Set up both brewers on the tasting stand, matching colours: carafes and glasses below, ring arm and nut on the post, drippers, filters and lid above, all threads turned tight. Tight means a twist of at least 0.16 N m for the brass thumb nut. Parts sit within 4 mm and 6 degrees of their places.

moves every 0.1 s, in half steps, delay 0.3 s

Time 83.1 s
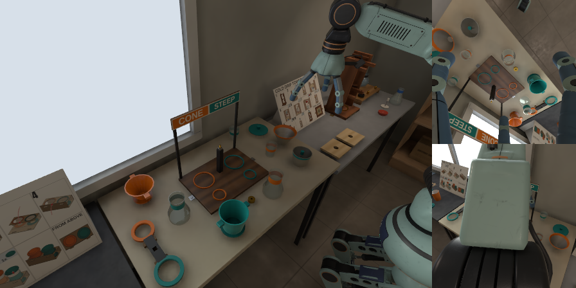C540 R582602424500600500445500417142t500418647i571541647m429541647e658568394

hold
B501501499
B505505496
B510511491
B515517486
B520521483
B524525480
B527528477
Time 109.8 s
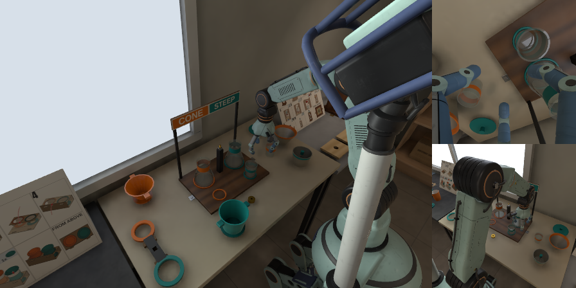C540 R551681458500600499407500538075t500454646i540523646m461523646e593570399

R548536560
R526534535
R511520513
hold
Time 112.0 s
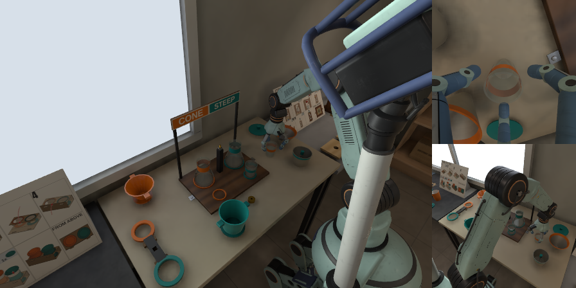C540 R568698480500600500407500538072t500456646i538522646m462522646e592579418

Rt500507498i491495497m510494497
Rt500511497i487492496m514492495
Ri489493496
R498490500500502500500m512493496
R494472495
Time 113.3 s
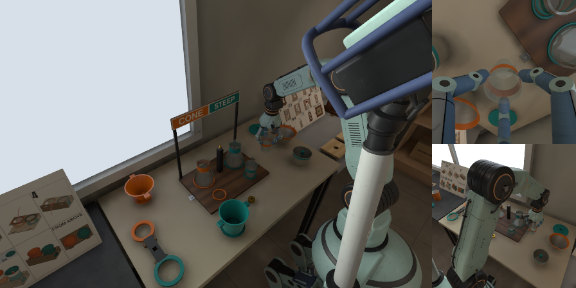C540 R557681470500600501415500553048t500468646i528516645m472516646e593572406

R420482419498530502500
R420494419500528500500
R419506415500528500500
R419516415498526502500
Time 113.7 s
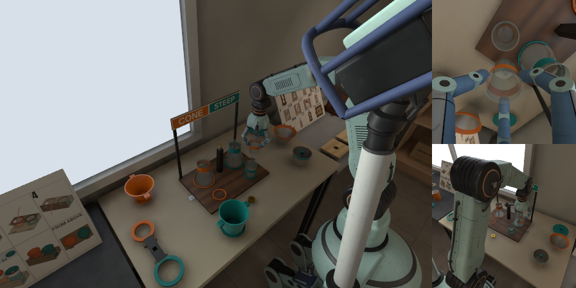C540 R540672453500600500430500571048t500468646i528516645m472516646e592569397

R421522415498526502500
R421530415500526502500
R424540419500524502500
R432550426498520502500
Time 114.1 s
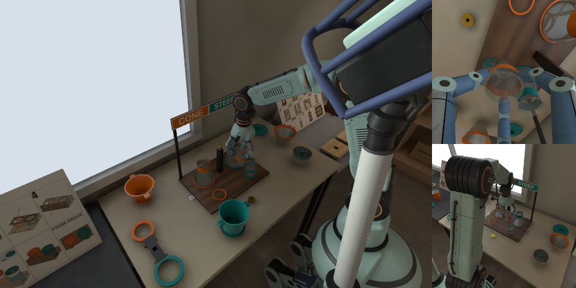C540 R523673435501600501446500584048t500468646i528516645m472516646e588570394

R446552444498516502500
R467546466498510502500
R486532484
R496514496500502502500
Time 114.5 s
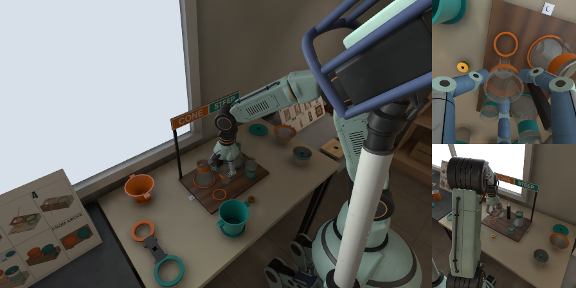C540 R507681417501600501462500592048t500468646i528516645m472516646e577574393

Ri489495497m511492496
R500498500
hold
R500510500
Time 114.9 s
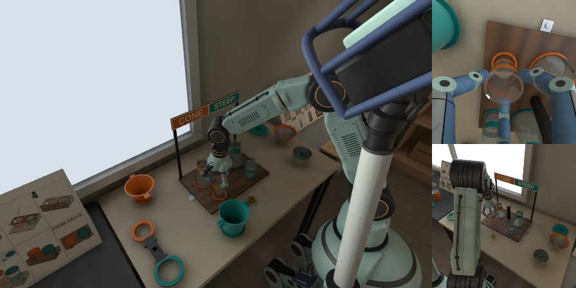C540 R502688413500600500466500594048t500468646i528516645m472516646e572577394

R502526502
R502532504
R500526502
R500518500
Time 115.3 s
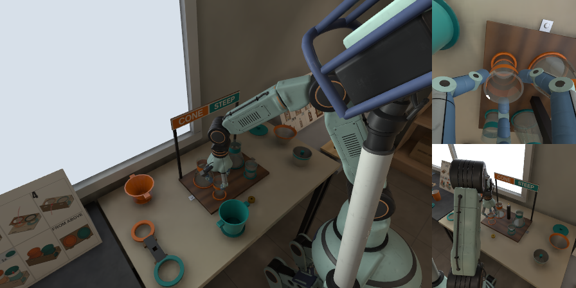C540 R502688412500600500466500594048t500468646i527516646m472516646e572577394

R500510500
hold
R500502500i490493496m512493496
hold
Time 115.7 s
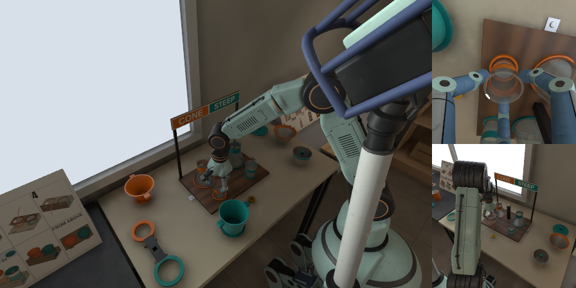C540 R502694413500600500466500594048t500468646i527516646m472516646e569579395

hold
Rt500505499i495497499m506496499
Rt500501500i500501500m500499500
Rt500498500i502501500m498501500
R500504500t500496500i503502500m497502500
Rt500491500i508504500m493504500
R500498500t500491500i508504500m493504500
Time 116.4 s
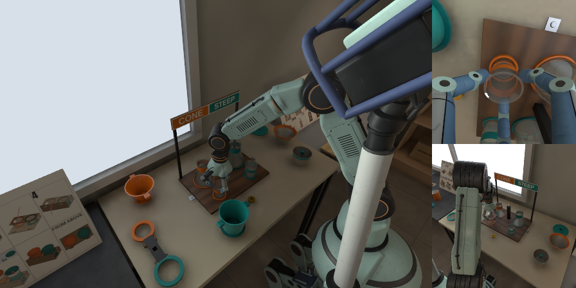C540 R502695413500600500466500594050t500467646i528517646m471516646e569579395

R500482500500502500500t500494500
R496464496500504500500i503502500
R484452482500510500500i501501501
R467452466500520500500
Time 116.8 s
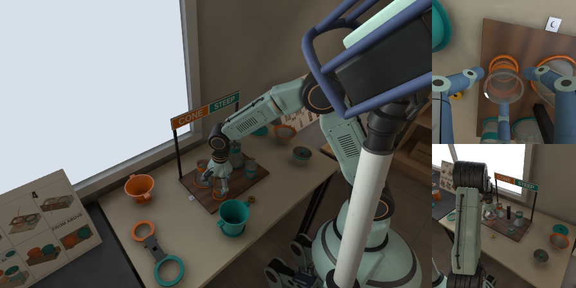C540 R502694413500600500467500594066t500458646i535520646m465520646e569579395

R449464448500532500500
R438478437500540500500
R433492432500542500500
R433500432500542500500
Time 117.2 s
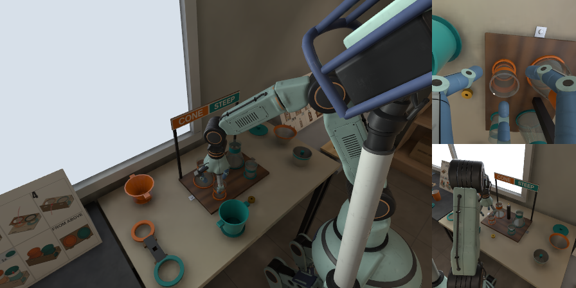C540 R498685408500600500478500597069t500457646i537522647m463521646e571577392

R435504433498542500500
R435508431498542502500
R433510430500540502500
R433510430500542502500
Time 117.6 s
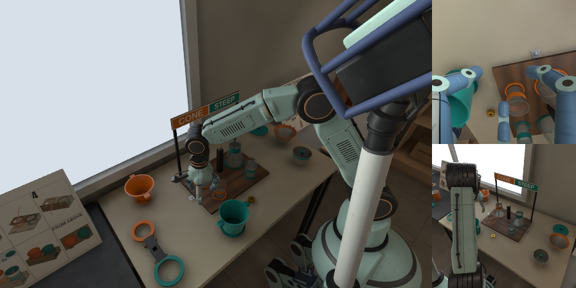C540 R481683391501600500513499599069t500457646i537522647m463521646e559583386

R435512433500542502500
R435514433500542502500
R433518432500542500500
R435524433500540500500
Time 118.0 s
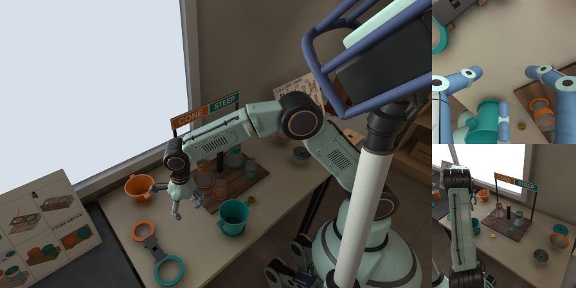C540 R469685378500600500540500592069t500457646i537522647m463521646e551590382

R440532437500538502500
R448538444500534502500
R462538462498524502500
R478532478498514502500
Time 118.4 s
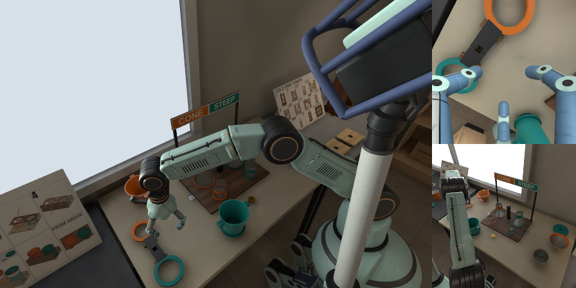C540 R455689363501600501566499575069t500457646i537522647m463521646e539603373

R491518493
hold
hold
hold
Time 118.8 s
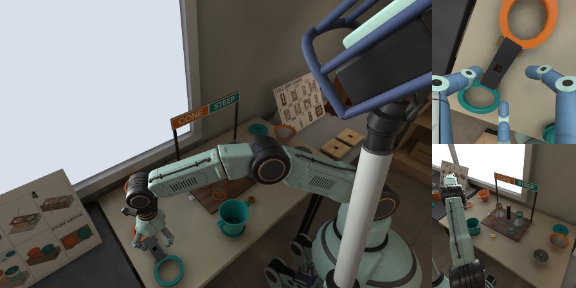C540 R448697355500600500577500564069t500457646i537522647m463521646e532616368

R500524500
R500548502
R500550502
R500536500
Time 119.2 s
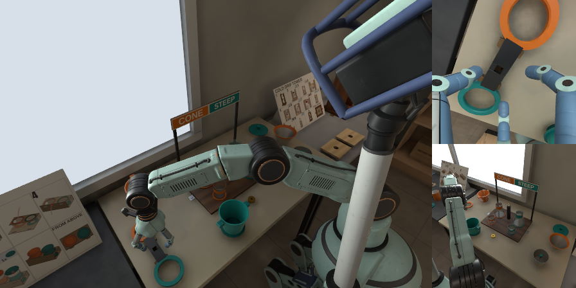C540 R448697356500600500577500564069t500457646i537522647m463521646e532616368

R500524500
R500516500
hold
hold
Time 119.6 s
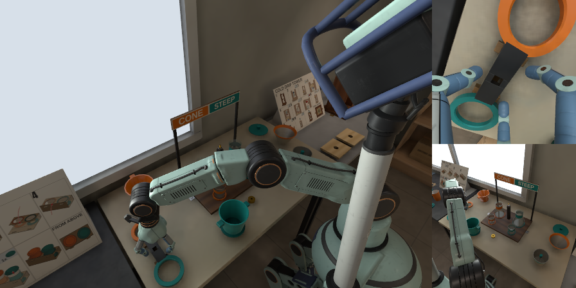C540 R448707356500600500577500564069t500457646i537522647m463521646e530620368

hold
Rt500511501i490494500m510495501
hold
Rt500512500i489494500m510495500
Rt500503500i489493500m511494500
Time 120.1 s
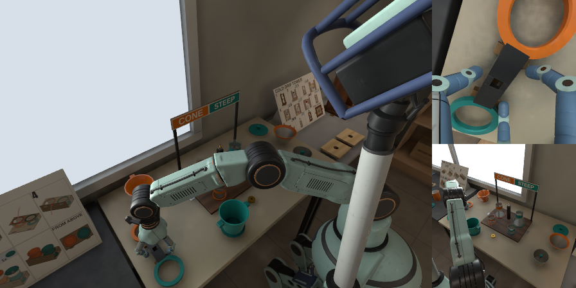C540 R448708356500600500577500564069t500457646i537522647m463521646e530620368

Rt500503499i498498499m503498499
Rt500506497i496497497m505497497
Rt500510496i494496496m506496496
Rt500509497i494495497m505495497
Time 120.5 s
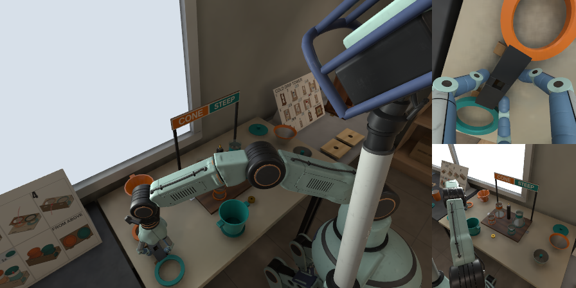C540 R448708356500600500577500564046t500468647i526516647m474516647e530620368

Rt500510498i494493498m506493498
Rm505493498
R500488502t500511497i496493498m504493498
R503472506500498500500t500510497i497493498
